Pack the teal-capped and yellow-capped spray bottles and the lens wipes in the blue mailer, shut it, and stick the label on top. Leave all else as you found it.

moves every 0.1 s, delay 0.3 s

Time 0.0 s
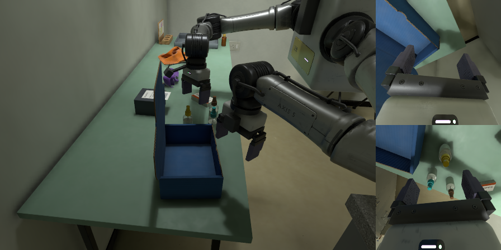C533 R507598446499600494446504584094e525555528 L530594371494600501559504420094e578552303

hold
R500499500 L500499500
R500496500e500496500 L500496500e500496500
R500491500e500491500 L500491500e500491500
R500487500e500487500 L500487500e500486500
R500484500e500484500 L500484500e500483500
R500480500e500480500 L500480500e500481500
R500477500e500478500 L500476500e500479500
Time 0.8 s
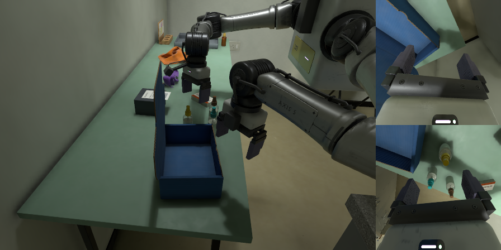C533 R507595446499600494446504584094e525551528 L530591371494600501559504420094e578549303

R500475500e500476500 L500475500e500478500
R500474500e500476500 L500475500e499477500
R500477500e500478500 L500477500e499478500
R500481500e500481500 L500481500e500480500
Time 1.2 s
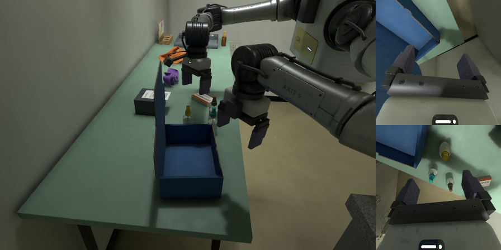C533 R507586446499600494446504584094e525542528 L530582371494600501559505420094e578540303

R500481500e500481500 L500481500e500481500
R500481500e500481500 L500481500e500481500
R500481500e500481500 L499481500e500481500
R500480500e500480500 L500480500e500480500
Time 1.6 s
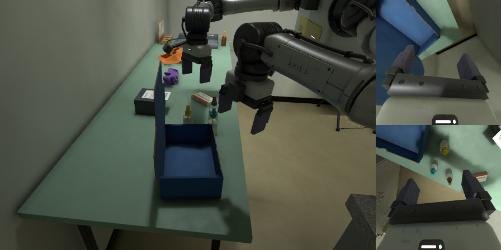C533 R507577446499600494446504584094e525533528 L530573371494600501559504420094e578531303

R500480500e500479500 L500480500e500479500
R500479500e500479500 L500479500e500479500
R500479500e500479500 L500479500e500479500
R500480500e500480500 L500480500e501479500
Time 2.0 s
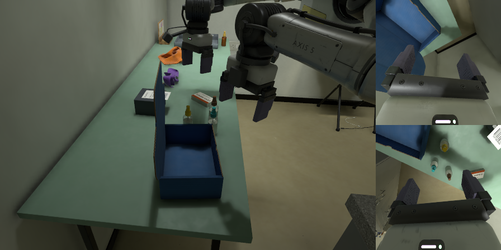C533 R507568446499600494446504584094e525524528 L530564371494600501559504420094e578523303

R500479500e500479500 L500479500e501478500
R500478500e500477500 L500478500e500477500
R500477500e500477500 L500477500e500477500
R500478500e500477500 L500477500e500478500
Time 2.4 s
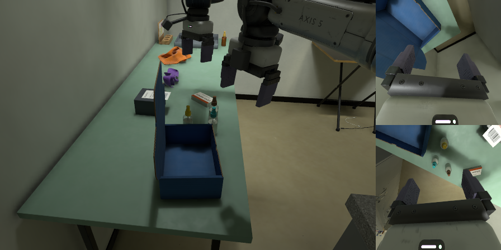C533 R507558446499600494446504584094e525515528 L530554371494600501559504420094e578513303

R500478500e500478500 L500478500e500478500
R500477500e500477500 L500477500e500477500
R500478500e500478500 L500478500e500477500
R500478500e500478500 L500478500e500478500
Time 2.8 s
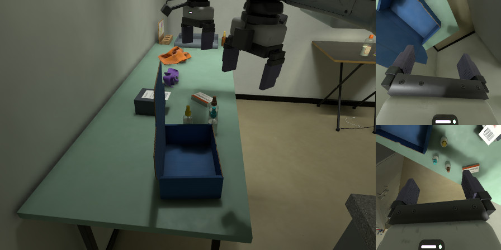C533 R507549446499600494446504584094e525505528 L530545371494600501559504420094e578504303

R500478500e500478500 L500478500e500479500
R500478500e500478500 L500479500e500478500
R500478500e500478500 L500478500e500478500
R500478500e500478500 L500478500e500478500
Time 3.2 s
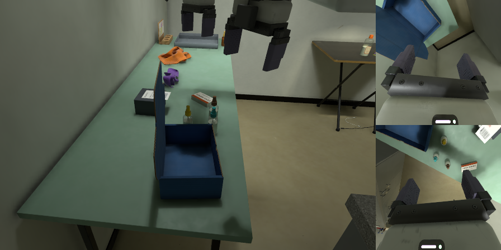C533 R507538446499600494446504584094e525496528 L530535371494600501559504420094e578494303

R500479500e500479500 L500479500e500478500
R500481500e500480500 L500481500e501479500
R500485500e501482500 L500485499e501480500
R500490500e500487500 L500490500e501486500
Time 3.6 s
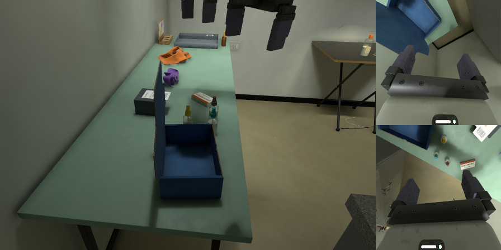C533 R507530446499600494446504584094e525486528 L530526371494600501559504420094e578485303

R500494500 L500494500e500493500
hold
hold
hold
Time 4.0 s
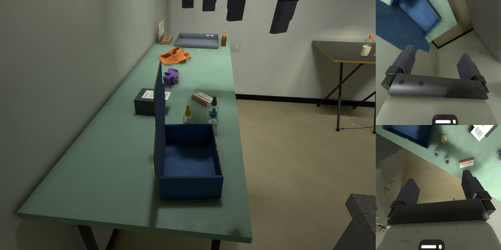C533 R507525445499600494446504584094e525481528 L530521371494600501559504420094e578479303

hold
B500500501
B503500507
B507500516
B512500527
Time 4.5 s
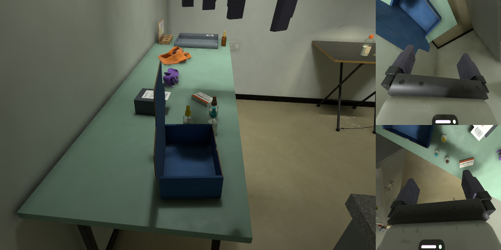C533 R507524445499600494446504584094e525481528 L531520371494600501560504420094e578478303

B517499537
B521498546
B525498554
B529497562
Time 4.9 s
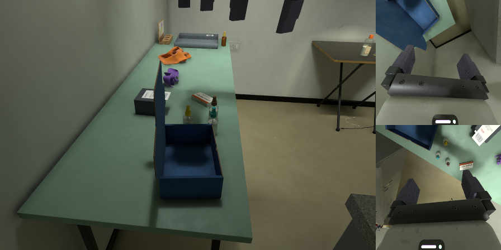C533 R503524438499600494440504580094e515481521 L532520365494600500565504424094e585478301

B532495568
B534492573
B536490578
B537488580
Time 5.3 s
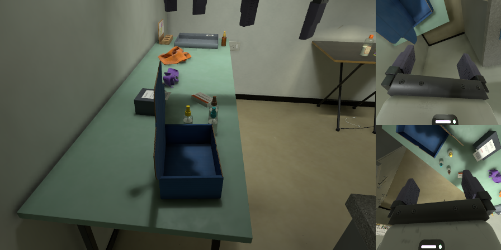C533 R495524420500600494426504568094e492481504 L536520354494600499578505437094e600478299

B537485581
B535483581
B533482580
B531481576
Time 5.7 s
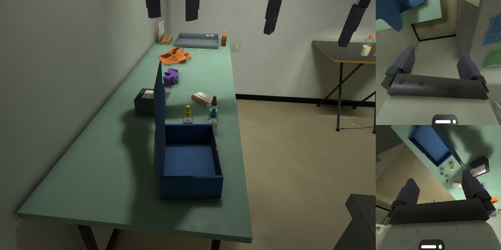C533 R489524397502600495413504548094e466481479 L545520343494600498590505457094e619478305

B528480571
B524480567
B520481560
B517483552
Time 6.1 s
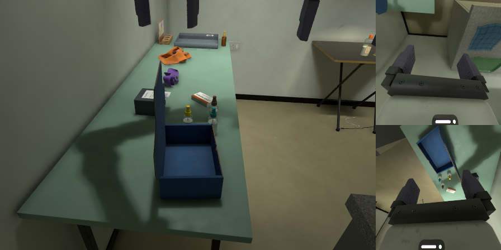C533 R489524379503600495404504527094e448481453 L555520338494600497598505479094e637478319

B514486543
B510488534
B506491524
B504495514
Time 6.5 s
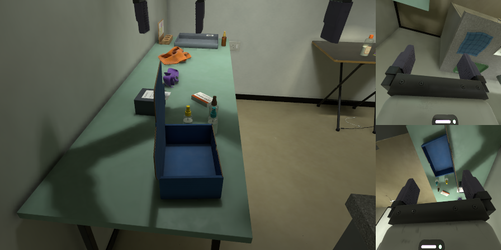C533 R491524368503600496401504511094e439481434 L564520339495600496600505495094e647478332

hold
hold
hold
hold
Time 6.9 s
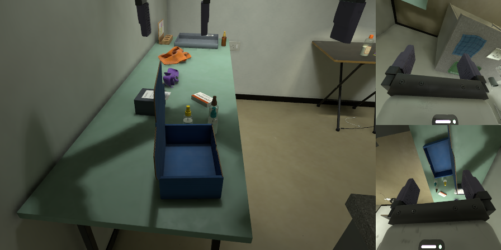C533 R493524365504600496400504507094e437481429 L566520340495600495600505500094e650478337

hold
hold
L496510508504500500472
L492522516509500501500
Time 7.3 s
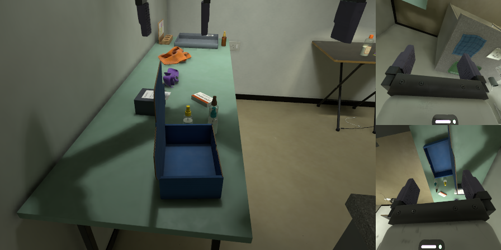C533 R493524366504600496400504507094e438481429 L566520340496600496600504500094e650478337

L488532525514499501500
L487537530517498501500
L486539534518496501500
L486538536518495501500
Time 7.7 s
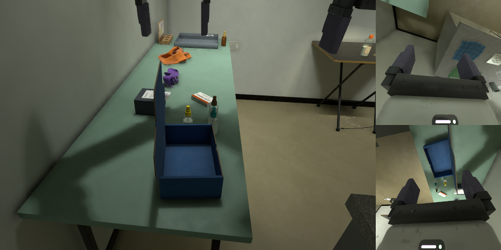C533 R493524366504600496400504507094e437481429 L564528346495600508600505501094e647486337

L487537537517494500500
L487536538516492499500
L488535540516491498500
L489534541515490498500
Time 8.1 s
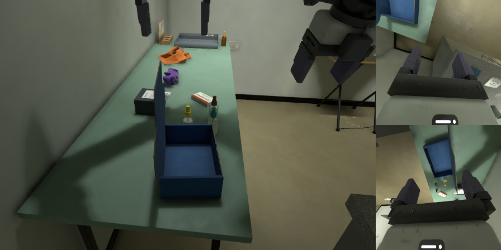C533 R493524366504600496400504507094e437481429 L558545361494594533600504509066e643502341

L489533540514490497500
L489533540513489496500
L489533540511489494500
L490533541509489493500
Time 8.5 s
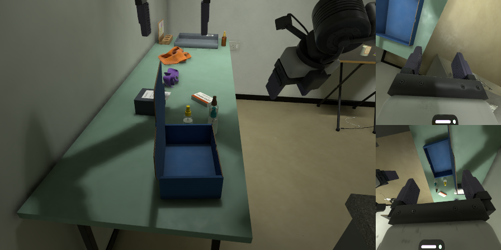C533 R493524366504600496400504507094e437481429 L553560379491585552597496523066e639516348

L490533540506488492500
L490533539502487492500e491529532
L489534538497485494500e494528536
L489534538493484496500e497524539
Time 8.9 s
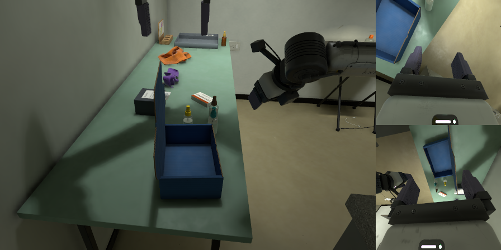C533 R493524366504600496400504507094e437481429 L549574396490578562591482538066e635530359

L488534537492484501500e501520542
L487534537493485505500e504517546
L488534538495486508500
L487533538497486511500
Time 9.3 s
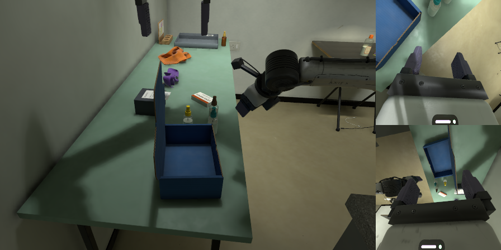C533 R493524366504600496400504507094e437480429 L545589413480583553578481559066e634540375

L487533536498487512500
L487532535499488512500
L487527528500491509500
L490520519500495506500
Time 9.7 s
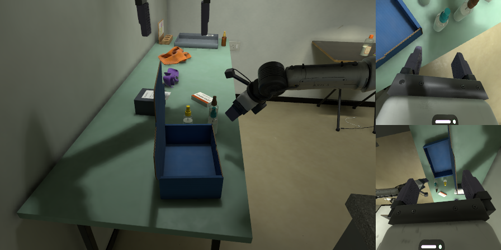C533 R493524366504600496400504507094e437481429 L539604429459580543566494575066e636545395

L494511508
L498503502500499501500
hold
hold
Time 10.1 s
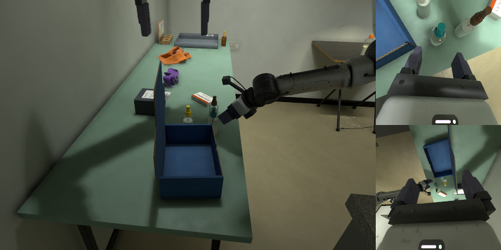C533 R493524366504600496400504507094e437481429 L535613438448576539560500580066e634547406

hold
hold
L493510504
L486519509
L481525513
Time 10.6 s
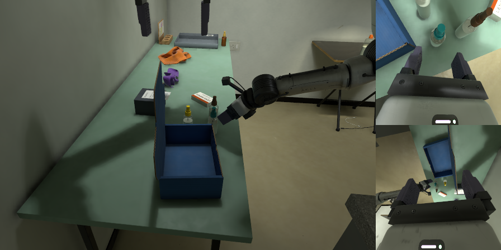C533 R493524366504600496400504507094e437481429 L535613438447576539559500581066e634547406

L481526513
L484522510
L488516508
L494509504
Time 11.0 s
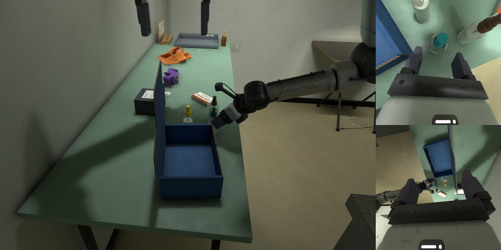C533 R493524366504600496400504507094e437481429 L528622443447575539559500580066e625552410

hold
hold
hold
L500500500500500500469
